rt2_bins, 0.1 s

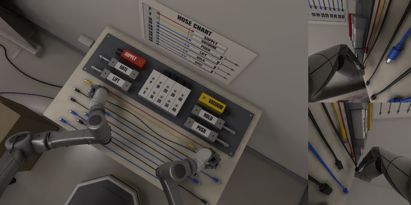R 644 -340 42, 4 -78 -63, 100 1 5, 0, tips 17 39 135, 17 63 136, 7 48 72, -11 44 64. L 639 295 41, 3 78 -63, -100 0 -4, 1, tips 16 -38 134, 18 -62 135, 7 -48 73, -10 -43 64. Base. Camera 528 -104 1087, 20 12 -97, 51 -86 0

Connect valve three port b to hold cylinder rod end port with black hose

0 128 128 128 128 128 128 255 128 128 128 128 128 128 128 128 127 128 128 127 128 128 128 128 128 128 254 128 128 128 128 128 128 128 128 127 128 128 128 128 128 128
